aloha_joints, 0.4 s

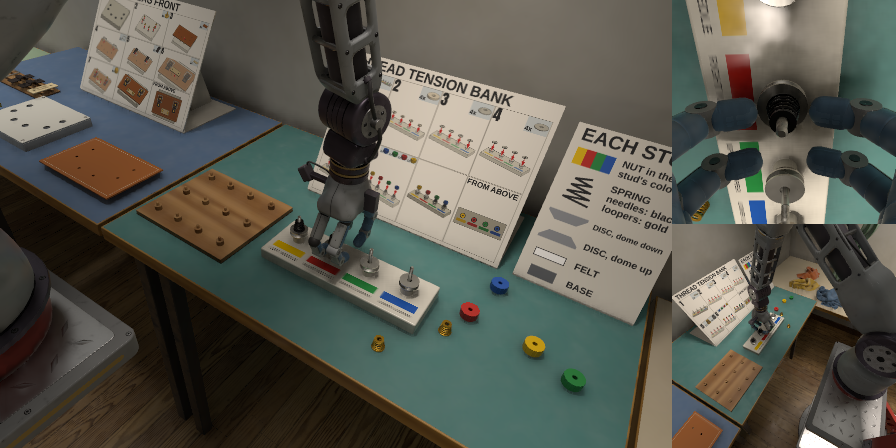R joints 16 49 114 0 17 -17, 643 -137 49, 0 0 -100, 100 1 0, 30, tips 18 -23 131, 18 23 131, -18 22 131, -18 -22 131. Torso joints 573. Base. Camera 120 -429 575, 68 40 -62, 55 -84 6
[0.283, 0.861, 1.993, 0.002, 0.292, -0.293, 0.24, 0.018, -0.023, 0.131, 0.018, 0.023, 0.131, -0.018, 0.022, 0.131, -0.018, -0.022, 0.131, 0.573, 0.000, 0.000, 0.000]

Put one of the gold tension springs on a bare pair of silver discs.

[0.284, 0.824, 2.004, 0.002, 0.319, -0.294, 0.23, 0.018, -0.023, 0.130, 0.018, 0.023, 0.131, -0.018, 0.023, 0.131, -0.018, -0.022, 0.131, 0.573, 0.000, 0.000, 0.000]
